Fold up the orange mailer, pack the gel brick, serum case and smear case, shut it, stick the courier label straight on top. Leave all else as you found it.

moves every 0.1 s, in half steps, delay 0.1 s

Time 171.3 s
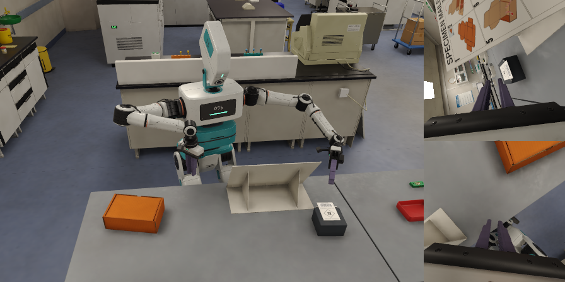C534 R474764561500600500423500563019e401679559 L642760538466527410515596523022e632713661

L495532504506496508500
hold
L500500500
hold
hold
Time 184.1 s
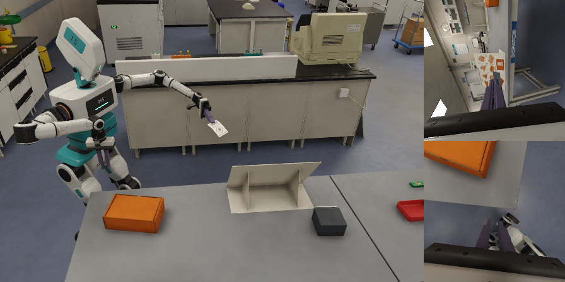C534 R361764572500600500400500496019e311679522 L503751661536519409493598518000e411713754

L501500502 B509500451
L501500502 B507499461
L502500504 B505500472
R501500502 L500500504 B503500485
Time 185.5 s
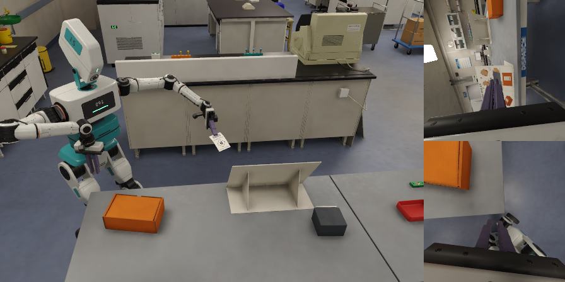C534 R351764564500600500401500511019e291679522 L505751631521519404496598519000e431713733

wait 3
L468500464500506500500
L434500426501514502500
L419500410501516502500
L420500412501516502500
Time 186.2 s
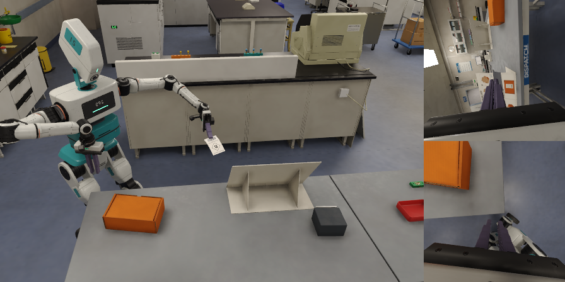C534 R351764564500600500401500511019e291679523 L496751621515519403496598519000e432713732

L420500412501516502500
L421498414501516502500
L421500414499518503500e518502460
L421500414499518503500e521498452
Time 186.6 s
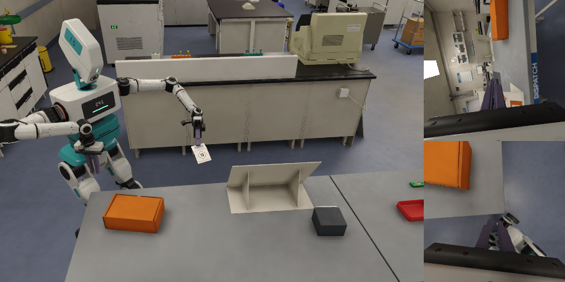C534 R351764564500600500401500511019e291679522 L479751601503520402497598520000e434714727

L421500414501516502500e519502451
L419500415501516502500e517506447
L421500416501516502500
L423500415501516502500
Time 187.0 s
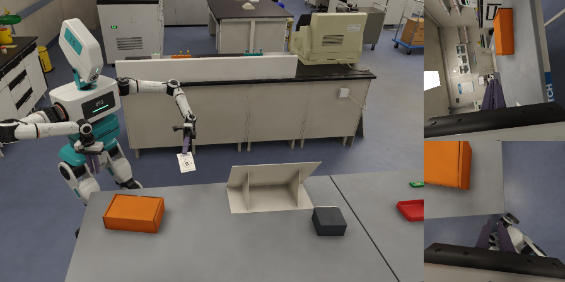C534 R351764564500600500401500511019e291678522 L461751583490520402498598520000e439715716

L421500414500516500500
L421500416501516502500
L421500416501516502500
L423500415501516502500
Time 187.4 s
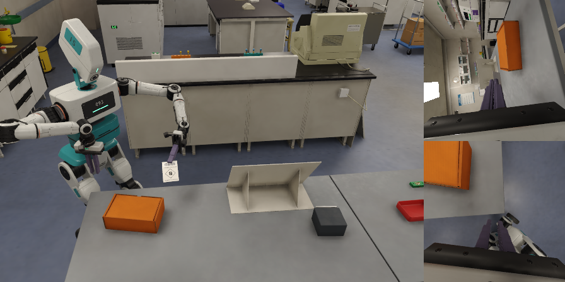C534 R351764564500600500401500511019e291678522 L444751564478520405500598521000e441716700

L421500416501514502500
L421500416500514500500
L421500416501516502500e485500407
L423500415501516502500e478496405
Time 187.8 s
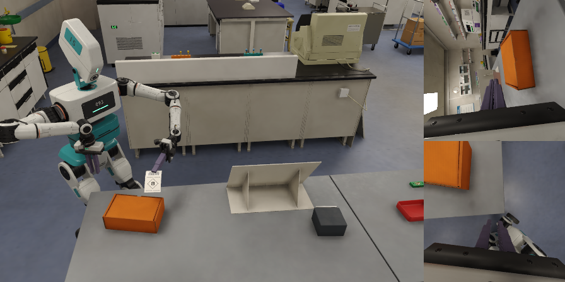C534 R351764564500600499401500511019e292678522 L427752545466520408501598521000e440718682

L424506417501514502500e469504405
L427514424499514503500e461512412
L453532450e467524436
L480544478500502500500e478532472
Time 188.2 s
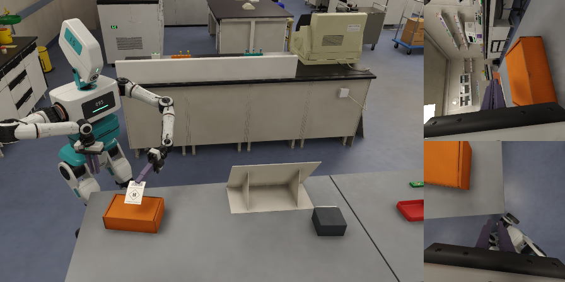C534 R351764564500600500401500511019e291678522 L410754528456519412502598520000e434718661

L497530497
L500510500
hold
hold
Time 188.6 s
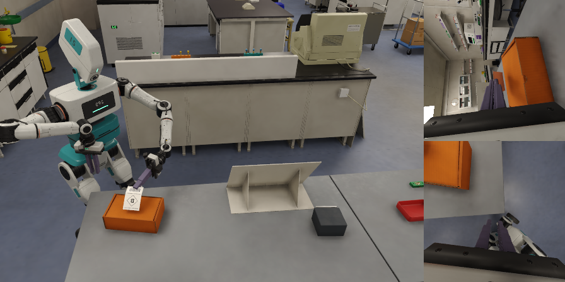C534 R351764564500600500401500511019e291679522 L409759527456519413502598521000e431723657

hold
hold
L503500501
hold
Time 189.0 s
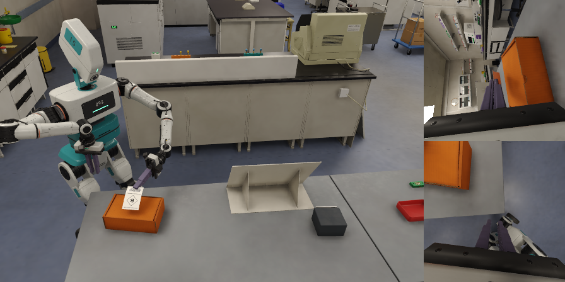C534 R351764564500600500401500511019e291679522 L409759527456519412502598521000e431723657

hold
hold
hold
hold
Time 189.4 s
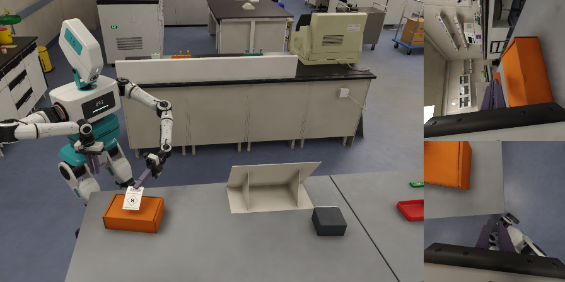C534 R351764564500600500401500511019e291679522 L410759527456519412502598521000e431723657

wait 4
R537500465505534491497 L499520498
R575498430510568483494 L500538496
R589500413511582480500e487518495 L498544496504502498500
R589498413511582480491e499508498 L498536501506502500500
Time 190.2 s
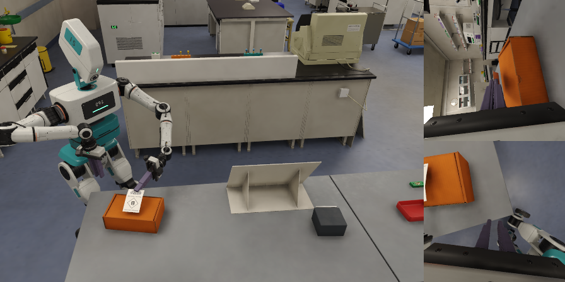C534 R362764554508600503410506543013e289681522 L410764526456520413502598521000e429726656

R589496413510582478500e508504499 L502532504508500499500
R590496410510582478500 L502530504508498499500
R590496410510582478500 L501522502
R590496408509582479490 L499518503504500500500
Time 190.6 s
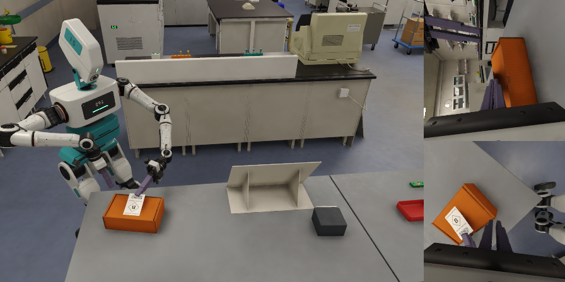C534 R381764535524597501453511587010e291683521 L410771527456525414503596526000e428727654

R590496408508582477500e544498501
R589496407508582477500e549498503 L500502500
R587500407510582478500e559500506
R581508414509578479500
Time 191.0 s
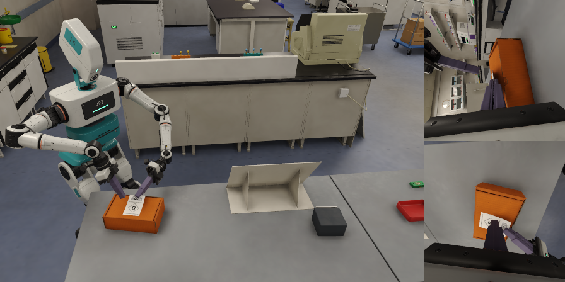C534 R400763515536593489513506599000e301683521 L410773527456526414503596528000e427727654

R556534442505552485500
R526560474501524491500
R507556491500508496500
R504538498
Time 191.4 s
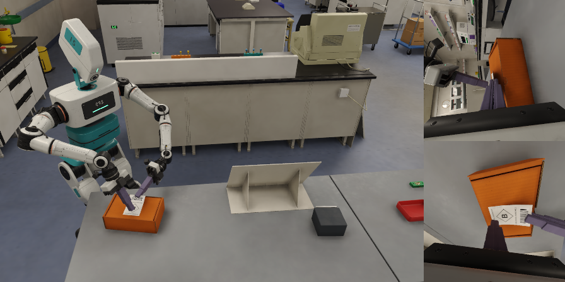C534 R409772505539590481544500590000e312687522 L410773527456526414503596528000e427727654

R500524500
R498518501 L500500500500500500512
R496514502 L500496500
L500492500
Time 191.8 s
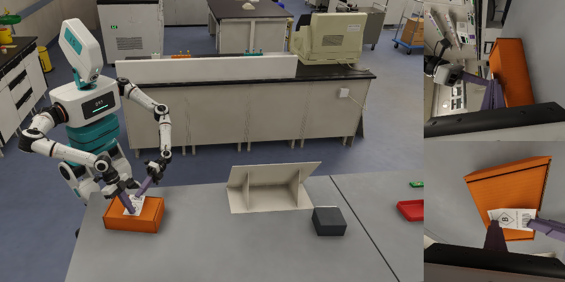C534 R410775504540590481544500590000e312689522 L410772527456526414503596528000e427727653

hold
L500498506500502500500
L502500521
L504500535
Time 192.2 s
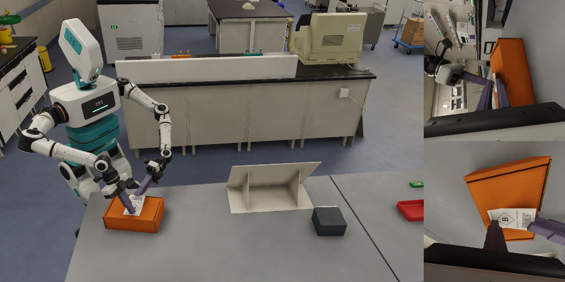C534 R410775505540590480544500590000e312689522 L410771528456526414503596528012e428726654

L507498543504500500500
L505496543506500500500
L505498528
hold
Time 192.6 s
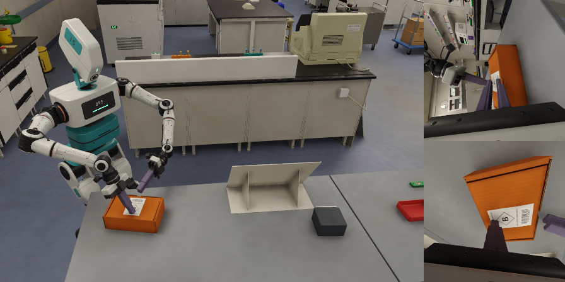C534 R410775505540589480544500590000e312689522 L411771537456529415504595530012e433724663

hold
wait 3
L499502498
hold
hold
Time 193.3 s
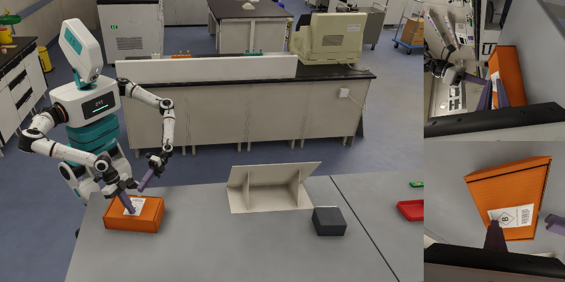C534 R410775505540589480544500590000e312689522 L411771537456529415504595530012e434723664

hold
R499494503 L510484513502500499511
R500478511 L518468532502500499522
R507474538e505476507 L521460541500500500500
R508488560 L519460540501502502529
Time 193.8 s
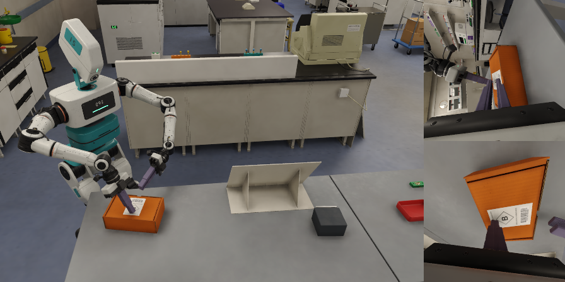C534 R409774505539590481544500590000e312688522 L413767540456529415504595531016e436720667

R504512546e510502502 L520460537
R502528521e505524496 L519462535500500500505
R498528505e502526495 L515470531
R497518503e501512497 L511478521
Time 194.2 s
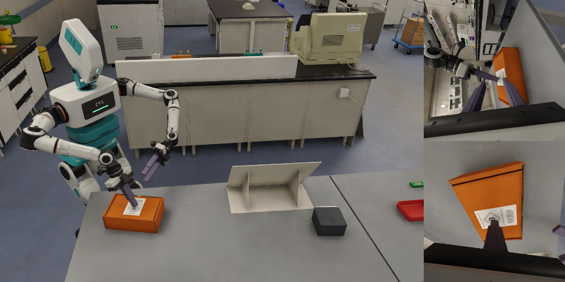C534 R411775514539590481544500590000e314688523 L417759549456529415503595531050e440713676

R496514502 L506490510
R498510501
R499498503501500502500
R502484510
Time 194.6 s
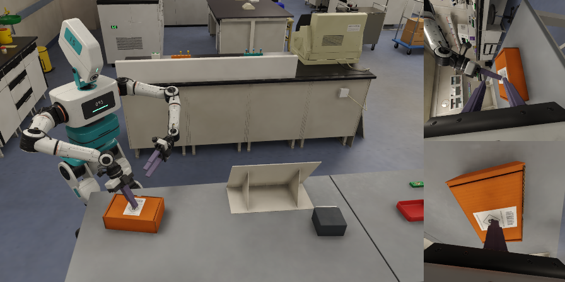C534 R411776515540590480545500590000e314689522 L419756552456529415503595531050e441711679

R506480536
R507490558
R506508545
R501522519 L500500500
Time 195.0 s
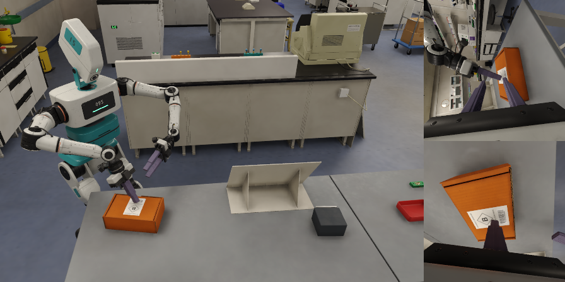C534 R411773522539590480545500590000e315687523 L419756551456529415503595531050e441711679

R498524505
R497518503
hold
R496516502
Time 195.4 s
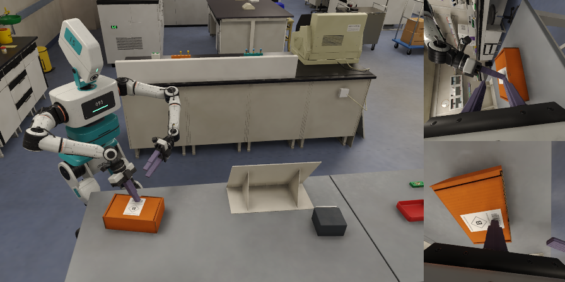C534 R412776524540589480545500589000e316688523 L418756552456529415504595531050e441711679

hold
hold
R487474505
R473434509503500501523e463460500
R449420513e440460497
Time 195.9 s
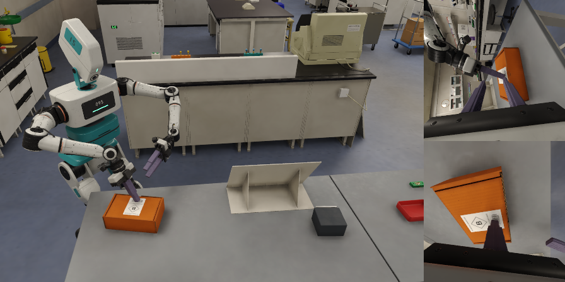C534 R410775525539590480545500589000e315687523 L419756551456529415503595531050e441711679

R418442521501500502540e419474493
R405456527501500502540
R405460527501500502533
R422468522
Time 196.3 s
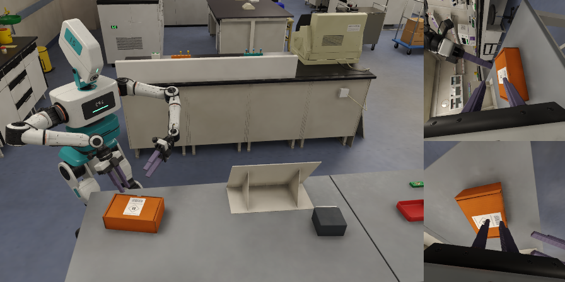C534 R395760529540590480545500589038e298681522 L419756551456529415503595531050e441711679

R443478515
R471490508
hold
hold
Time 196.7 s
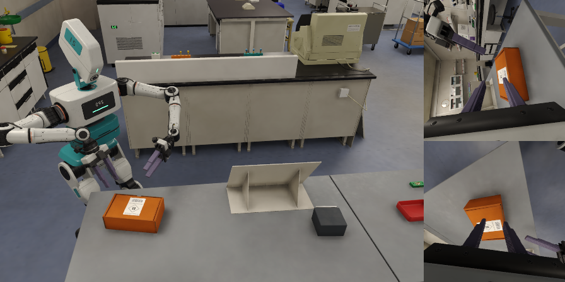C534 R383755533540590481545500589050e286682522 L419756551456529415503595531050e441711679

hold
hold
hold
hold
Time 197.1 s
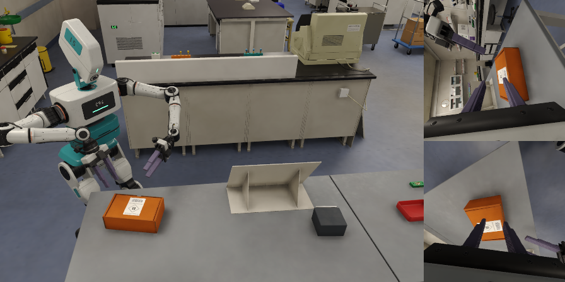C534 R383755533539590481545500589050e286682522 L419756551456529415503595531050e441711679

hold
hold
hold
hold
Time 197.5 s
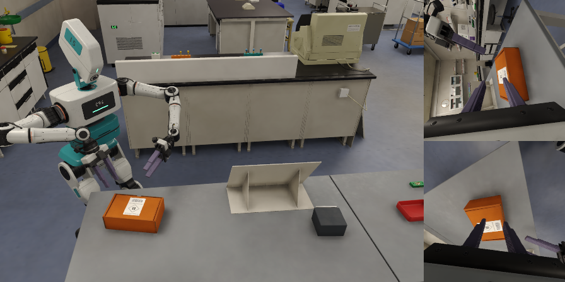C534 R383755533539590481545500589050e286682522 L419756551456529415503595531050e441711679

hold
hold
hold
hold
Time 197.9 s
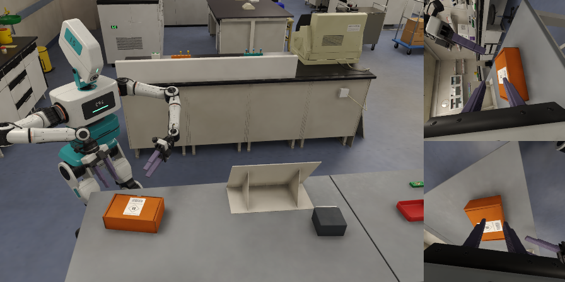C534 R383755533539590481545500589050e286682522 L419756551456529415503595531050e441711679

done
